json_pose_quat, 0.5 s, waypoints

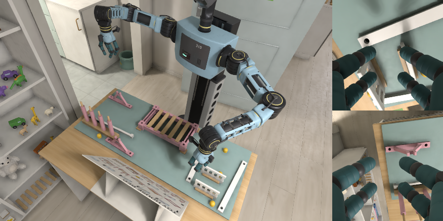R 423 -354 318, 1 0 -100, -15 99 0, 27, tips 19 -22 131, 19 21 131, -19 21 131, -19 -22 131. L 481 395 119, 0 -1 -100, -100 9 0, 27, tips 19 22 131, 19 -22 131, -19 -22 131, -19 21 131. Base. Camera 927 570 961, -50 -45 -74, -71 70 5
{"right": {"position": [0.423, -0.354, 0.318], "rotation": [0.004, -0.075, 0.997, 0.001], "gripper": 0.027, "thumb": [0.019, -0.022, 0.131], "index": [0.019, 0.021, 0.131], "middle": [-0.019, 0.021, 0.131], "ring": [-0.019, -0.022, 0.131]}, "left": {"position": [0.481, 0.395, 0.119], "rotation": [0.004, 0.674, -0.738, 0.003], "gripper": 0.027, "thumb": [0.019, 0.022, 0.131], "index": [0.019, -0.022, 0.131], "middle": [-0.019, -0.022, 0.131], "ring": [-0.019, 0.021, 0.131]}, "base": [0.000, 0.000, 0.000]}

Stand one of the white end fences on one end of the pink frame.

{"right": {"rotation": [0.003, -0.075, 0.997, 0.001], "thumb": [0.019, -0.021, 0.130], "ring": [-0.019, -0.022, 0.130]}, "left": {"position": [0.522, 0.455, 0.110], "rotation": [-0.002, 0.795, -0.606, 0.000], "thumb": [0.019, 0.021, 0.131], "ring": [-0.019, 0.021, 0.130]}}
